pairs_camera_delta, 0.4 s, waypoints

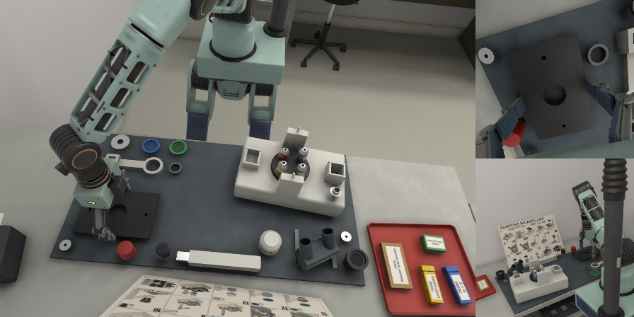R -307 136 783, -5 56 83, 7 -83 56, 123. Base. Camera 767, 5 -56 -83

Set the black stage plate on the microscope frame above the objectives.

position x=+118 y=-66 z=-46 rotation rx=+1.1 ry=-11.1 rz=-16.5 grip=-14
